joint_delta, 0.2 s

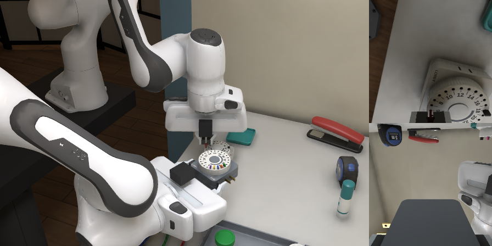R joints 6 45 18 95 112 59 -149, 714 36 132, 28 96 0, -96 28 0, 75. L joints 28 21 -14 125 9 35 -53, 606 225 63, 0 0 -100, 88 48 0, 5. Camera 1074 -588 757, -45 69 -56, 85 53 -2

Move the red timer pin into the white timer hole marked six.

R500500500500500500500490 L498507502500503494498495
